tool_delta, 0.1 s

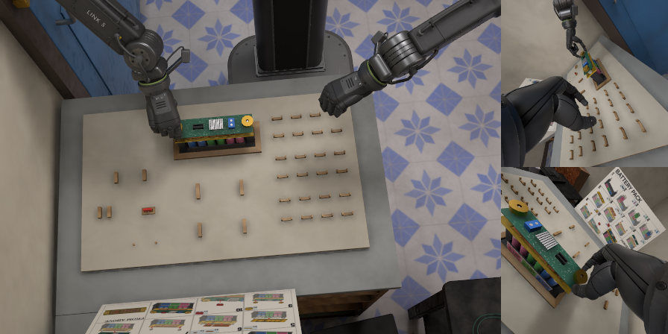R -233 1250 521, 0 100 -1, 26 -1 -97, 18, tips 13 19 104, 12 61 106, 5 37 60, -8 34 54, -18 33 49. L 111 1220 548, -12 98 -13, 96 15 23, 13, tips 12 -21 105, 13 -57 105, 6 -37 62, -8 -34 55, -18 -32 50. Base. Camera 1364, -5 95 32, 100 6 0

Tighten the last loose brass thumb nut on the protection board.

R500500496500500500501t499499500i500500500m500500501r500500501l500500501 L500500500500500500499t500500500i500500500m500500500r500500499l500500500 B500500500
